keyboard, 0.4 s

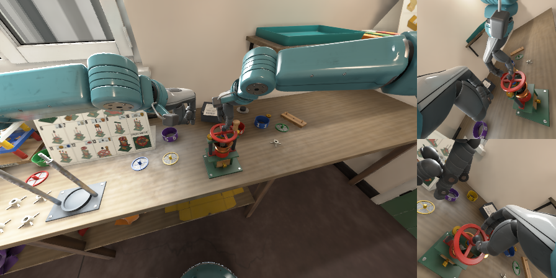R 57 297 383, 0 100 0, -25 0 97, 28, tips 15 25 124, 24 69 125, 6 68 125. L -51 257 332, 17 97 18, -44 24 -86, 0, tips 21 -44 80, 18 -47 124, 6 -44 74. Base. Head 0 45. Camera 523, 0 71 71, 100 0 0

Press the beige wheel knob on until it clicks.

R> a1 f14 w1
